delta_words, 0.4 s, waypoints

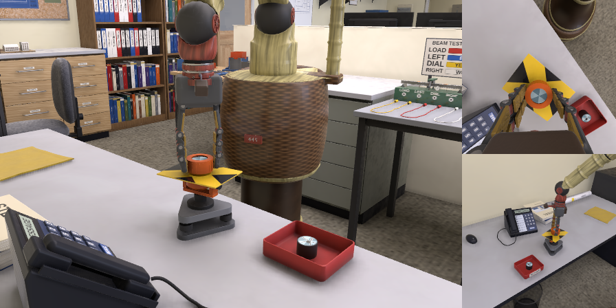R -65 283 847, 0 100 0, 98 0 19, 56. Camera 441, 0 30 95, 100 0 0

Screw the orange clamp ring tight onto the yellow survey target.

R right 0 tipaway 0 open 34
